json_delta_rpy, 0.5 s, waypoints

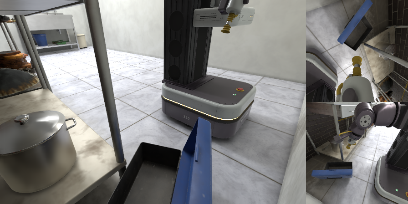R 264 -519 635, -5 -42 -91, -11 -90 42, 40. Camera 451 -1000 669, -63 62 -47, 71 70 -3

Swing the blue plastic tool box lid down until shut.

{"arm": {"position": {"x": 0.0, "y": -0.1, "z": -133.0}}}
